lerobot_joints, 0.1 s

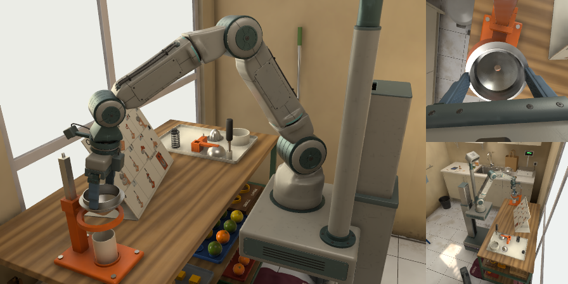R joints -37 25 9 93 -11 53 35, 473 377 213, 17 5 -98, 28 -96 0, 90. Torso joints 489. Base. Camera -108 1010 702, 37 -84 -40, -92 -40 -1
{"j1.pos": -37.3, "j2.pos": 25.5, "j3.pos": 9.4, "j4.pos": 93.3, "j5.pos": -11.3, "j6.pos": 52.7, "j7.pos": 35.1, "grip.pos": 82, "t1.pos": 489.1, "forward.pos": 0.0, "left.pos": 0.0, "turn_left.pos": 0.0}

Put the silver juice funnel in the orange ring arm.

{"j1.pos": -38.1, "j2.pos": 27.9, "j3.pos": 9.1, "j4.pos": 93.6, "j5.pos": -12.0, "j6.pos": 49.7, "j7.pos": 36.4, "grip.pos": 77, "t1.pos": 489.2, "forward.pos": 0.0, "left.pos": 0.0, "turn_left.pos": 0.0}
